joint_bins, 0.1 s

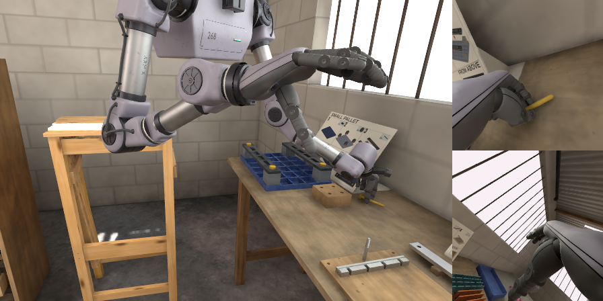R joints -15 10 136 0 -29 0, 485 -288 425, 83 -6 -56, 56 16 81, 96, tips 15 -12 123, 26 105 124, 5 106 125, -16 106 122, -40 102 103. L joints 16 2 49 -39 -64 103, 489 396 15, 7 0 -100, -9 -100 -1, 9, tips 15 -35 125, 21 -59 125, 5 -59 125, -11 -40 66, -27 -38 59. Torso joints 643. Base. Camera 563 -657 482, -55 78 -31, 81 59 3

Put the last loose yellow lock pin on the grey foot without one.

128 128 128 128 128 128 255 128 128 128 128 128 128 128 128 128 128 128 128 128 128 128 127 128 129 127 128 127 0 128 128 128 128 128 128 128 130 128 128 128 128 128 128 128 128 128 128 128
